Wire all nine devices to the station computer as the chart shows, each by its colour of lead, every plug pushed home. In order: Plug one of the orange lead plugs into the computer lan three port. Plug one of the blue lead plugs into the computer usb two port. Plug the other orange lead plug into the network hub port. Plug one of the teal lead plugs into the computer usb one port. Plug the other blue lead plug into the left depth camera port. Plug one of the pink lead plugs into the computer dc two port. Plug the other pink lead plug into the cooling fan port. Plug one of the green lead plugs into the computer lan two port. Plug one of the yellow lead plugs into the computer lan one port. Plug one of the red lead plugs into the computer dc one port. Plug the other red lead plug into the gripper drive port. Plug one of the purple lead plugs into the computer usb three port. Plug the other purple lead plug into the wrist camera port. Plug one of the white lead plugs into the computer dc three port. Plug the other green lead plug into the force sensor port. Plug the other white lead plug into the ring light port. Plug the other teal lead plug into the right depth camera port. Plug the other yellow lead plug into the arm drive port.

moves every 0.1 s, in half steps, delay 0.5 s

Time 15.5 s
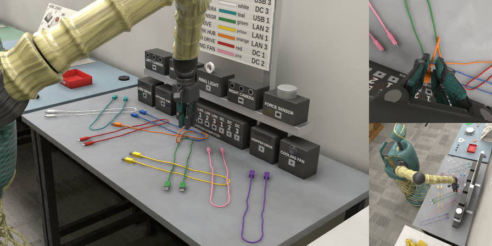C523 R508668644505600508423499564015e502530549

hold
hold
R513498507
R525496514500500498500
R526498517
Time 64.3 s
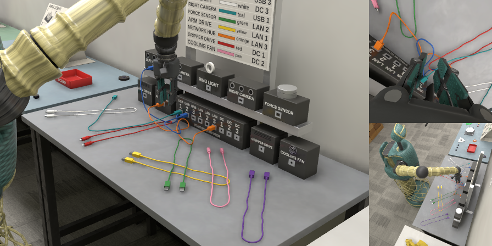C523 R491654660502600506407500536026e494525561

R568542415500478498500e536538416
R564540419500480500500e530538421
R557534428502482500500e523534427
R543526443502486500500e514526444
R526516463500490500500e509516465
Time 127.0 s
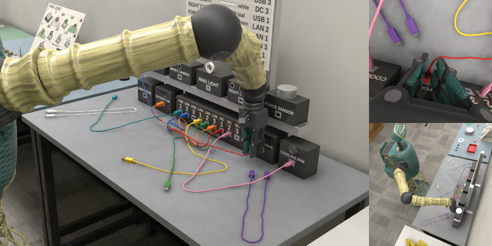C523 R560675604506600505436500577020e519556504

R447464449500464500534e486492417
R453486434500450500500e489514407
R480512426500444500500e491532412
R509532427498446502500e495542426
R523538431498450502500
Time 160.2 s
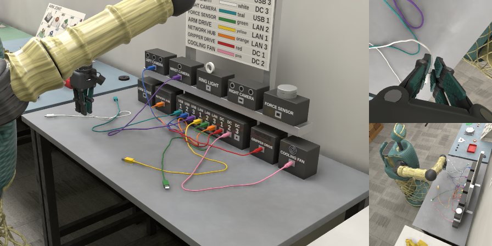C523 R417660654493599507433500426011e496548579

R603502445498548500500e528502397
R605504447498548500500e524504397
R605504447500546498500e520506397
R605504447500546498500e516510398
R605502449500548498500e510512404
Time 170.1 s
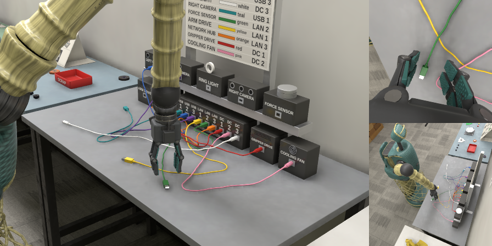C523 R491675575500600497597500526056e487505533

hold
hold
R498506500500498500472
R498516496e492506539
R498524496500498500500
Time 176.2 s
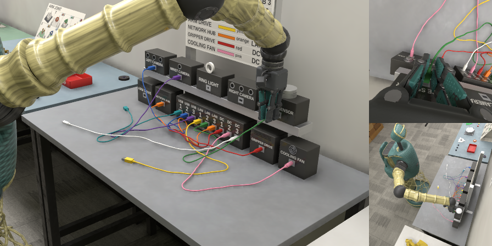C523 R569640593501600501436500577015e509534499

R509498509
R511500511
hold
R507500507
R505500506
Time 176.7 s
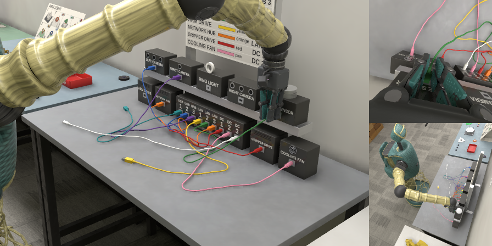C523 R570640594501600501436500577015e510535501

R502500504
hold
hold
R500500502500500500500
hold
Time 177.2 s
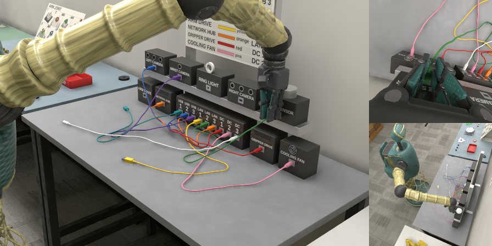C523 R570640594501600500436500577015e510535501

hold
hold
R498500500
hold
hold
hold
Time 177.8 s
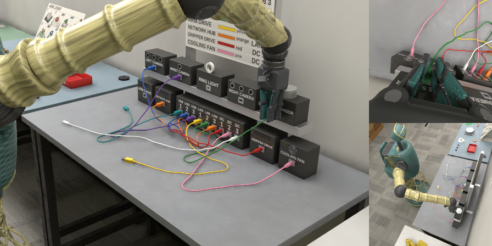C523 R570640594501600501436500577015e509534501

R498498500500500500511
hold
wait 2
R498496500
R492478497502500498500
R478462486502496498500
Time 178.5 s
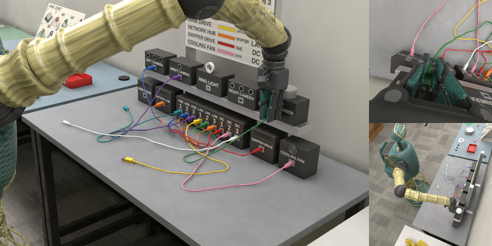C523 R570640594501600501436500577023e509534500

R447462469500484500500
R416478462500474500500e479486428
R400498488500470500500e485492449
R396514521498468500500e493492489
R396524547498468500500e498488522
R397528557498470502500e502488538
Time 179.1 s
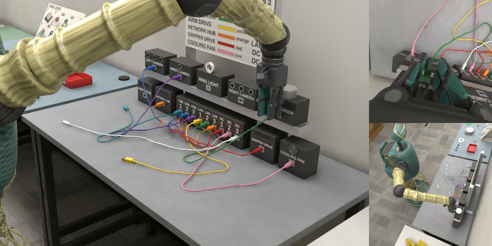C523 R568636592502600502435500576026e508532497

R399526556500470502500e503490546
R401526556500470502500e503492550
R401526556500470502500e502492556
R399526558500472502500e502492560
R399526558500472500500e501494566
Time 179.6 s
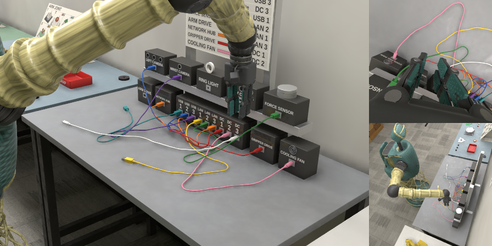C523 R543636593502600502417501556026e504528489

R401526558502470500500
R401528556502470502500
R401528556500470502500e498498579
R401528558500470502500e496502583
R401528558500472502500e492502585
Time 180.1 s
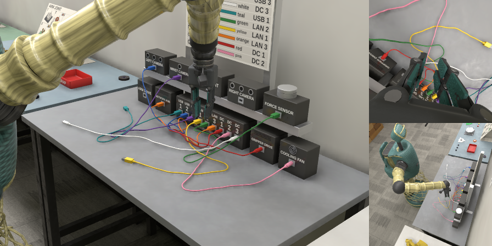C523 R516643608501600502405500531026e504525504

R401526558502472502500e487504590
R401526556502470500500e485506590
R399526556500470500500e481508594
R399528556500470502500e478512597
R401528558500470502500e473514595
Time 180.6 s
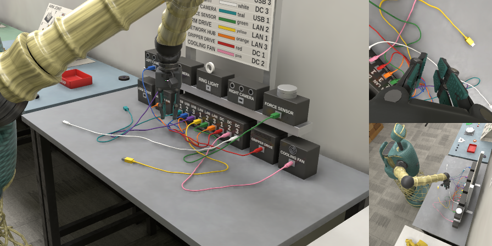C523 R492650622501600502400500506026e503523525

R401526558502472502500e469516594
R401526558502472502500e467520592
R401526556500470502500e463522594
R401528556500470500500e461526592
R401528558502470500500e459528589
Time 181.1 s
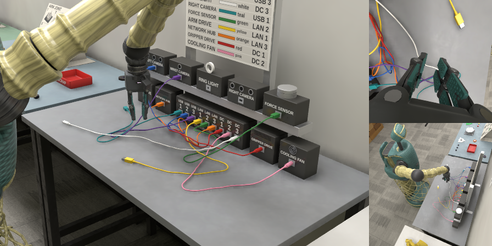C523 R466657637500600502402500479026e497524551

R401528558502472502500e454530587
R401526556500472502530e452532585
R403526556500470500500e450536581
R403526556502470500500e448538578
R411524551502474502500e450536567
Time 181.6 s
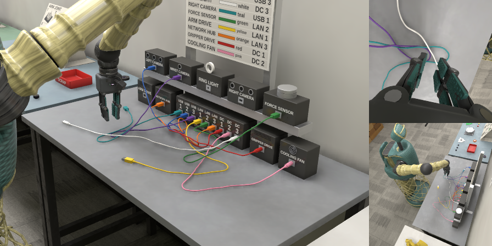C523 R439664652499600501412500453026e487529577

R424520544502478502500e455528555
R445516532502484502500e466524540
R464508520502490500500e478516524
R485504510500496500500e491508511
hold
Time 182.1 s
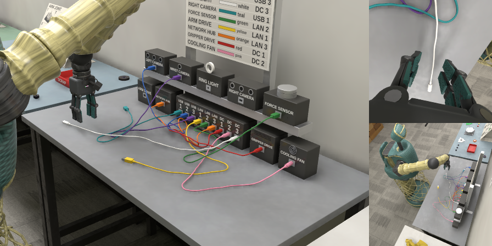C523 R410672669499600501430500429056e474539600

R500500500
hold
hold
hold
R502498500
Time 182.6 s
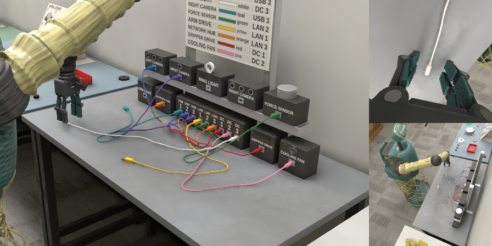C523 R396676677498600501440500420056e465544610

hold
hold
R500502498500500500468
R498508498500498500500
R496516500500496500500
R498522500
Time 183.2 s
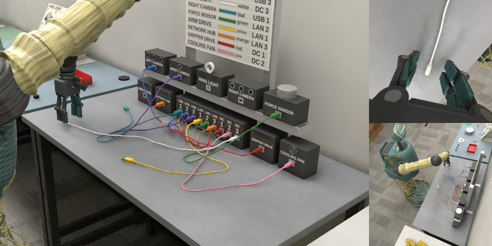C523 R396676677498600501440500420056e465544610

R500526500
R500522500
R498516500e501514506
R498510500
R500506500
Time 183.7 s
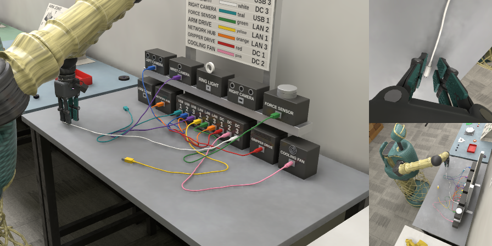C523 R396678677498600501441499419024e465545610

R500504500500500500490
R500504500500500500490
R500504500500500500490
R500504500500500500485
hold
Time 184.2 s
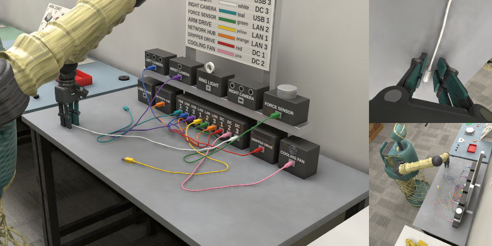C523 R396683677498600501441500419024e465548612

hold
hold
hold
R508480497
R519456492500502502500
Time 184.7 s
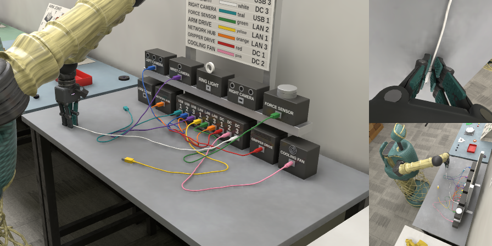C523 R396683677498600501441500419011e464548613

R541434486500512502500e535458452
R562424480500522500500e546450435
R584434473500534500500e549450427
R597452468500546500500e547454425
R605462467498552500500e545458425
R607466465498554500500e539462428
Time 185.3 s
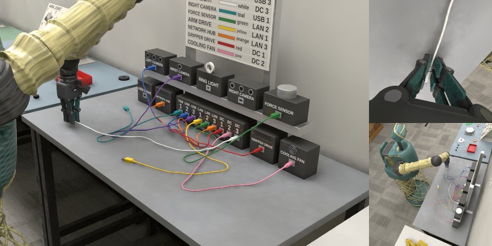C523 R399677676498600501440500420011e466545610

R607468465500554498500e535464426
R605470465500554498500e531466427
R605470465498554498500e527470429
R605468467498554500500e525472429
R605468467500554500500e523474431
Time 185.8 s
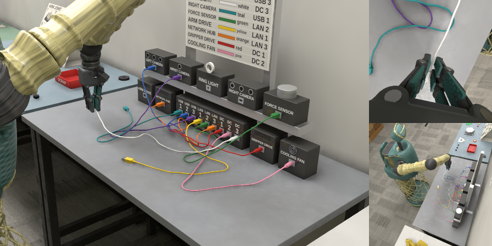C523 R424662668498600502414499449011e478532590

R605468467500554498500e519474434
R605468467500554498500e516478436
R605468467498554498500e514480438
R607468467498554498500e512482440
R605468467500554500500
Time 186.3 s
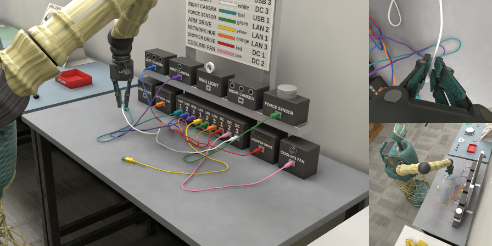C523 R453654658499600503400499498011e488524570

R605470469500552500500
R606470473500550498500e506490461
R600478492498542498500e508502479
R587488509498530498500e508512499
R562498520500516498500
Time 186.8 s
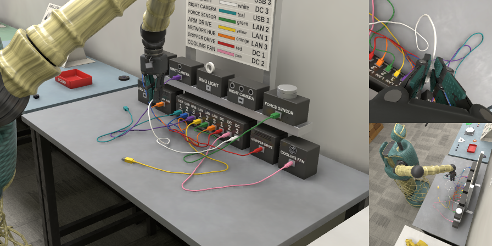C523 R482646649501600502412500547011e493518552

R534500523
R514500515
R503498506
hold
hold
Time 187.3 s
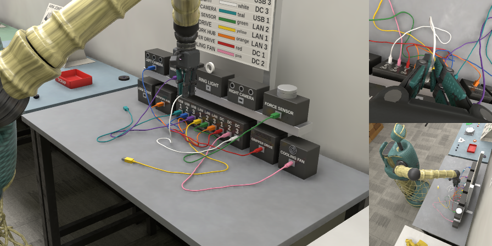C523 R508640646501600501436500576011e495518543

hold
hold
hold
R498500502
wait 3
R511498513
R525498526
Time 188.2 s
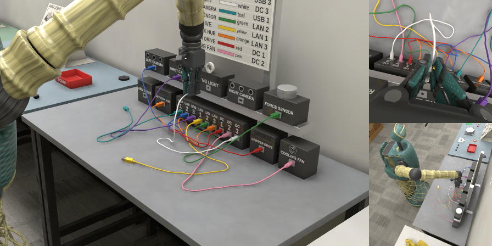C523 R511640648502600502436500577011e496520545

R527500525
R520500520
R516498515e507514509
R511498511
R509500507
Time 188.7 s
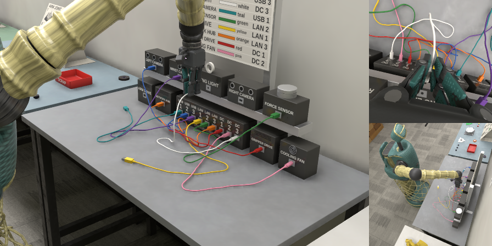C523 R512640650502600502436500577011e496520546

hold
hold
R502500504
R505498508
R507498509
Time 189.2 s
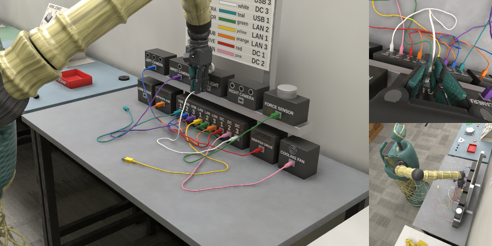C523 R518640654502600501436500577011e497524550

R509500509
R509500509
R509500509
R509500509
hold
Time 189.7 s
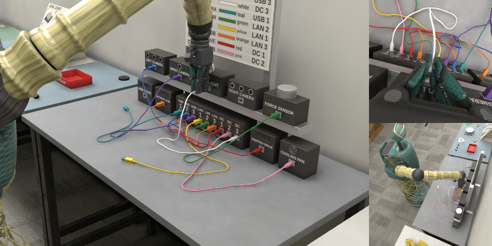C523 R518640655502600501436500577011e497524551

R500500502
R498500500
hold
R496498500
hold
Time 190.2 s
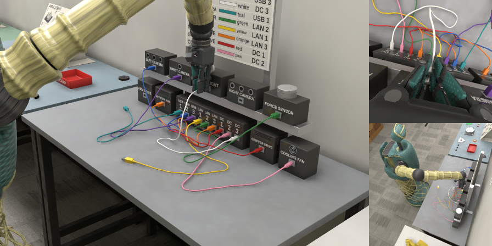C523 R519640656501600501436500577011e498525551

hold
R498498500
hold
hold
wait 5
R498500500500500500511
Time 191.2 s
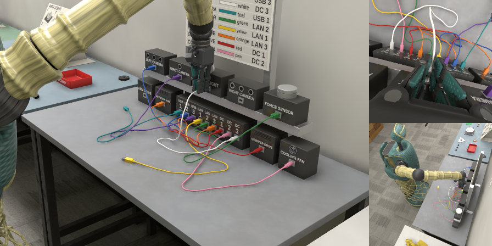C523 R519640656502600502436500577011e497524551

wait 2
R500498500
R498494498
R487476491500498500500
R472460477500494500500
R443464453500482500500e491464449
R417482434500470500500e494466436
R403496435498462500500e494472442
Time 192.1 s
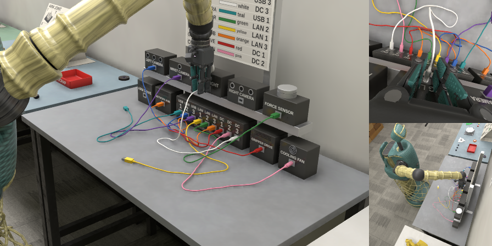C523 R519640656502600502436500577022e497524551

R397504454498458500500e494480464
R395520496498456502500e495496511
R399534538498456502500e493510555
R410544569498458500500e493524587
R422544584498462500500e492534597
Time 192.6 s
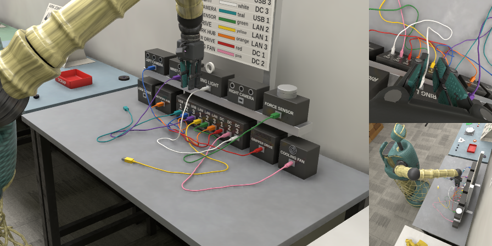C523 R508633647502600503427500568022e495517541

R426544586500464502500
R426544586500464502500
R426544588502464502500e482544596
R425544590502466502500e481550592
R426546588502466500500e475552593
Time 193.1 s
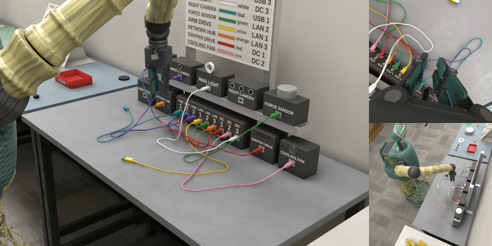C523 R483638647501600502407500538022e493516547

R428544588502464500500e469554592
R427544590502464500500e467558590
R431546589502464500534e464562586
R443552592502466502500e464570584
R463556594502470502500e468578578
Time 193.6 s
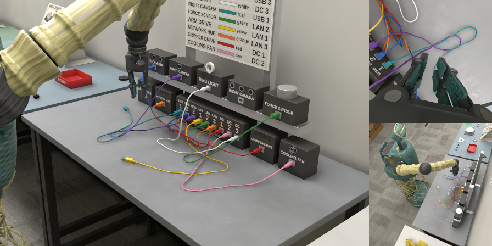C523 R461651672500600502400500501022e488528574

R499556587502480500500e476580563
R525554572502488500500e486572544
R533540549e495554527
R529524529e499532512
R517510512e500512504
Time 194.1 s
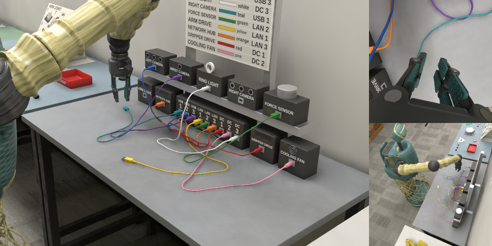C523 R443664696499600502405500468038e478544599

Re502502500
hold
hold
hold
hold
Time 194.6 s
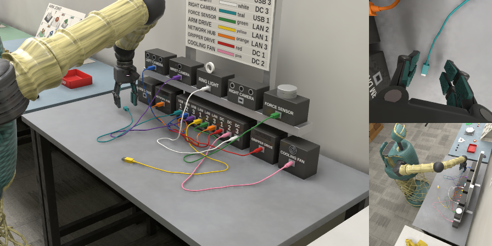C523 R447676713498600501409499458056e475561610

hold
R502498500
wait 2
R500502500500500500472
R500508500500498500500
R500516500500496500500
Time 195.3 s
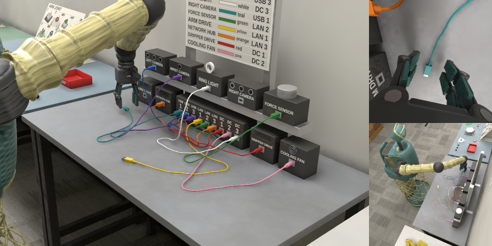C523 R447676713499600502409500459056e475561610

R500522500
R500526498
R500524498
R500518500
R500510500
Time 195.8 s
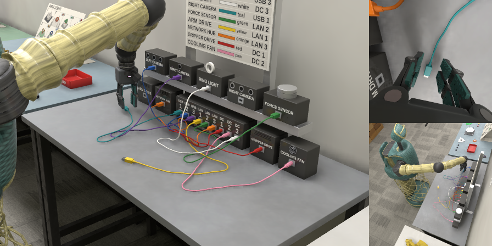C523 R448677713499600502409500458030e475562610

R498504500
hold
R498504500500500500490
R498504500500500500490
R498502500500500500490
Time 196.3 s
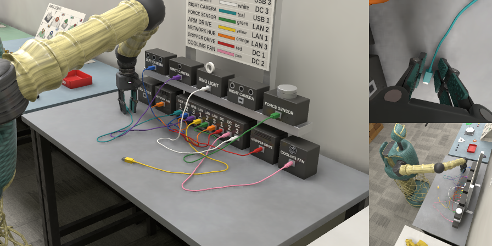C523 R448683713499600502410500457028e475565611

R500502500500500500481
hold
hold
hold
hold
